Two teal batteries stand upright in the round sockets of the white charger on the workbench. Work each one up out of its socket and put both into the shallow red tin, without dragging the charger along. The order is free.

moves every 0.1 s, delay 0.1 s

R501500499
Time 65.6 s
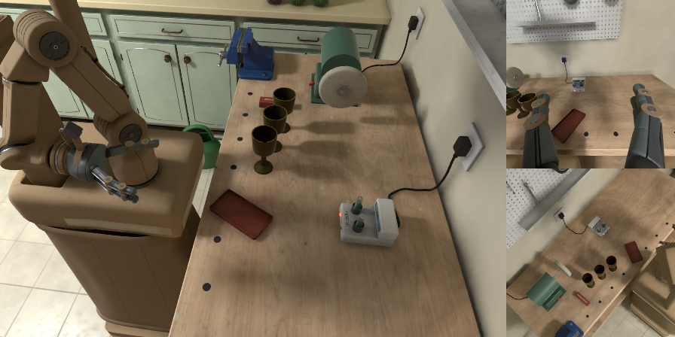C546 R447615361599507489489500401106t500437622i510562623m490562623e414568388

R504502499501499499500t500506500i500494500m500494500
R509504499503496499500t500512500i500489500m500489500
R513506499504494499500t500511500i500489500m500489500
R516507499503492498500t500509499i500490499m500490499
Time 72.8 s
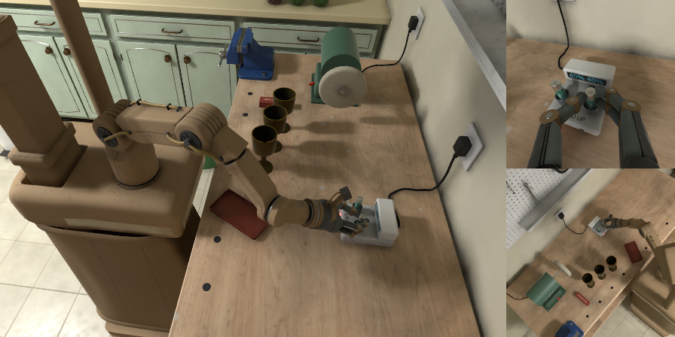C546 R557666367588544519522500402009t500488623i510512624m490511623e473604374

hold
R500499500
R500496500
R500491499
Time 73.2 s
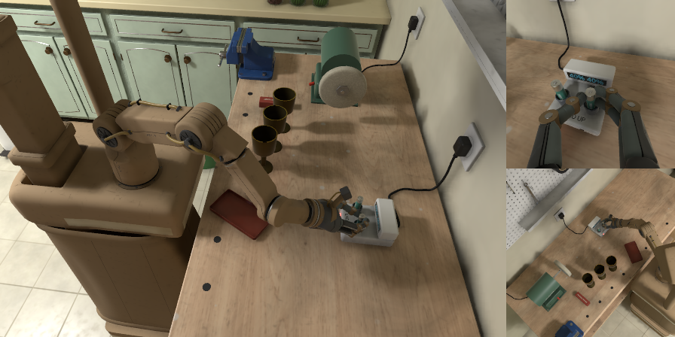C546 R557665367588544519521500402009t500488622i510512624m490511623e473604374

R500486499
R499482500
R495483501500498500500
R491486502500497501500
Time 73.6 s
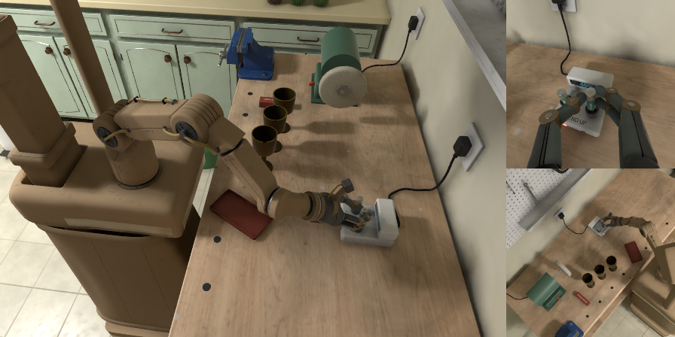C546 R557659367588544519522500402009t500488622i510512624m490511623e472600375

R486490503500496501500
R482494505500496501500
R479496506500496501500
R478497506500495501500
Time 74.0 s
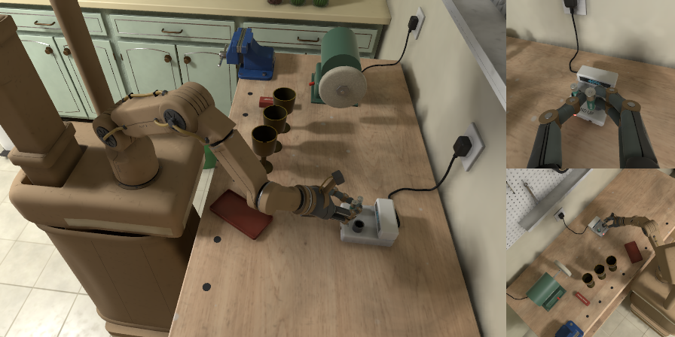C546 R550655369586545524527500404009t500488622i510512624m490511623e468593375

R477499506500495501500
R476500507500495501500
R475501508499495501500
R474502508499494501500
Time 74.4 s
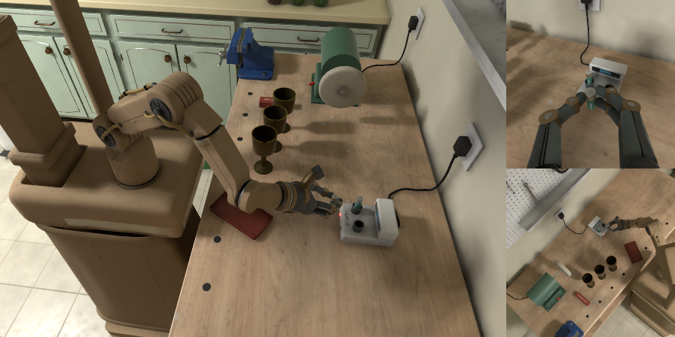C546 R539654373583547530534500406009t500488622i510512624m490511623e464588375

R473503508500494502500
R472504508500494502500
R470504509500493501500
R469505510499493501500
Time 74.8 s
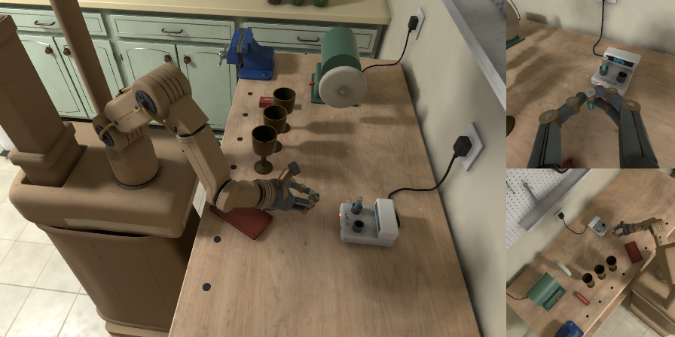C546 R527656377580548536542499409009t500488622i510511624m490511623e459584374

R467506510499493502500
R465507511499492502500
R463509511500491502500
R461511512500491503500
